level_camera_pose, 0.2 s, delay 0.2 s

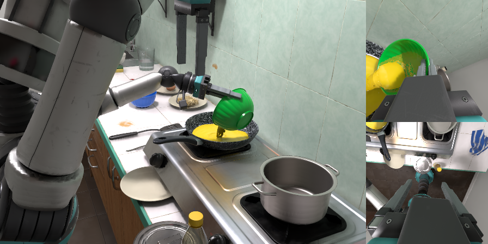R 17 186 696, 0 100 0, 39 0 -92, 80. L 174 386 1043, 95 22 -21, 5 -80 -59, 6. Camera 691, 1 41 91, 100 -1 0
R504547424500600500539500408080 L544597511595522479505420441006

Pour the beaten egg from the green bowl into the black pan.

L540595515597507477495412453000
